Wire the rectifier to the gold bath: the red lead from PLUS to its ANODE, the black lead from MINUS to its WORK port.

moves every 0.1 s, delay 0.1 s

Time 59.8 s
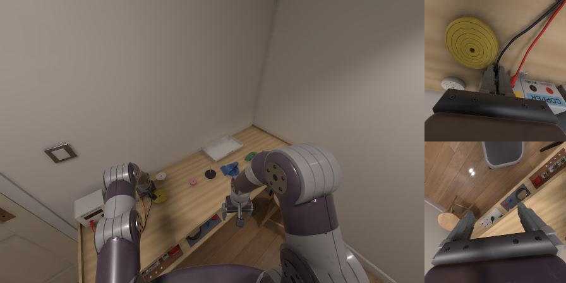C537 R532664326500600499400500492094e543548291 L404709379485597519422500437011e429598327

L495499505
L495499506
L495498507
L494497508
L493497509
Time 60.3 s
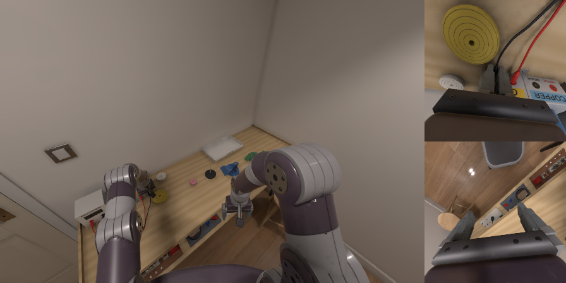C537 R532664326500600499400500492094e543548291 L401709382485597518422500437011e428601328

L492497510
L494496508
hold
L497497505
L499498501
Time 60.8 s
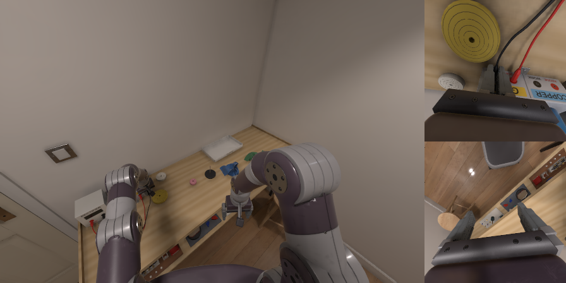C537 R531664326500600499400500492094e542548292 L400709383486598516422500437011e427604329

L501498499
L502498498
hold
hold
L502498498
hold
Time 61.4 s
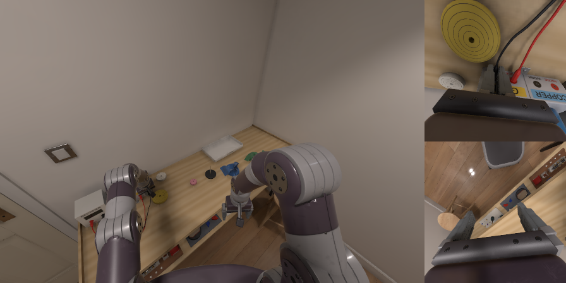C537 R532664326500600499400500492094e543548291 L401709382485597519422500437011e428601327

L501498499
hold
hold
hold
L501499499
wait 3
L501498499500500500519
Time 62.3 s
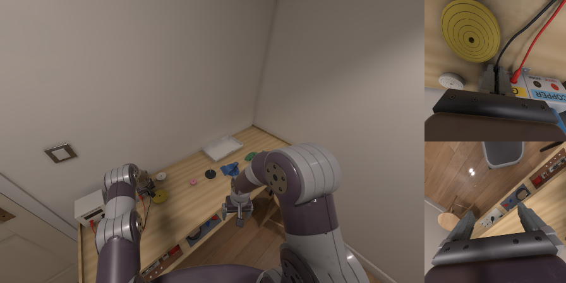C537 R532664326500600499400500492094e543548291 L401709382485597519422500437011e428602327

hold
L501498498
hold
hold
L502493498
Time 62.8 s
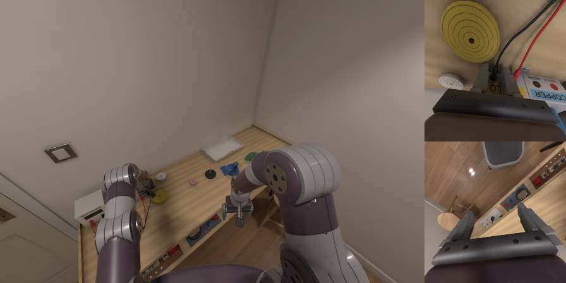C537 R532664326500600499400500492094e543548291 L401709382485597519422500437030e428601327

L504484495
L508473491499500499500
L512463486497500497500
L515458482494500496500
L517458478492500495500
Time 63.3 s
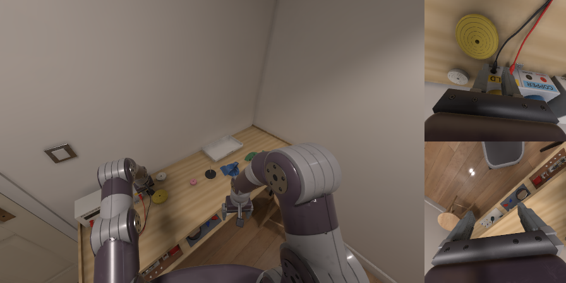C537 R532664326500600499400500492094e543548291 L405697377487598516422501437030e430591325

L517462478492500493500
L516467479492500493500
L514475482492500494500
L511484487493500495500
L507491492495500496500
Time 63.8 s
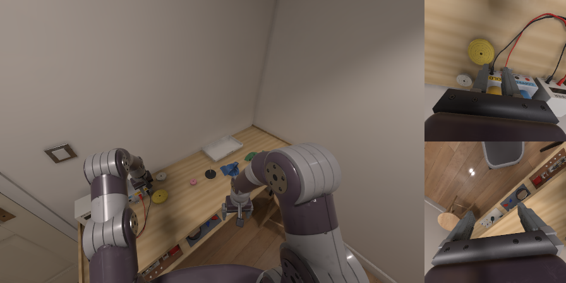C537 R532664326500600499400500492094e543548291 L412680368497600504422500437030e433576318

hold
hold
hold
hold
hold
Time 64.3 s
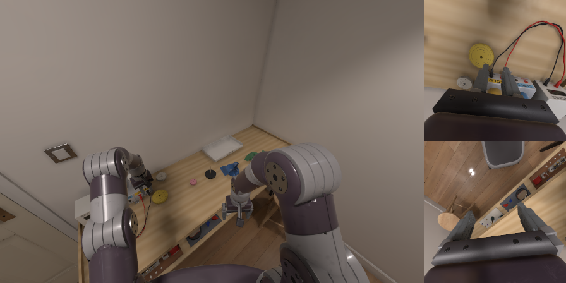C537 R532664326500600499400500492094e543548291 L413679367500600501422500437030e433575318

hold
hold
hold
hold
hold
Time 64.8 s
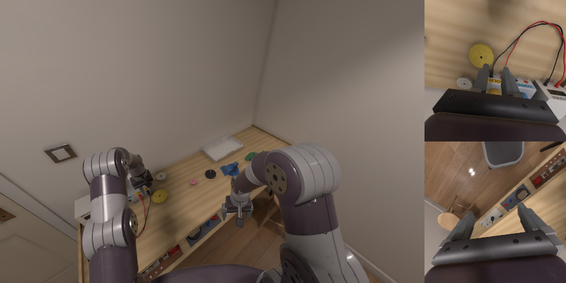C537 R532664326500600499400500492094e543548291 L413679367500600500422500437030e433575318

done
